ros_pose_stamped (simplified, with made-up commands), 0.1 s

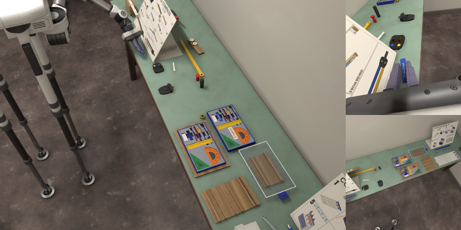R 661 84 841, 25 -78 -57, -95 -31 1, 13. Base. Camera 317 -1482 2186, 20 59 -78, 94 -34 -1
pose: {position: {x: 0.6609, y: 0.0844, z: 0.8414}, orientation: {x: 0.719, y: -0.519, z: 0.372, w: 0.274}}
gripper: {position: 0.0131}
base: {forward: 0.0000, left: 0.0000, turn_left: 0.000}

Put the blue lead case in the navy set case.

pose: {position: {x: 0.6628, y: 0.0509, z: 0.8804}, orientation: {x: 0.715, y: -0.525, z: 0.370, w: 0.277}}
gripper: {position: 0.0094}
base: {forward: 0.0000, left: -0.0002, turn_left: 0.000}
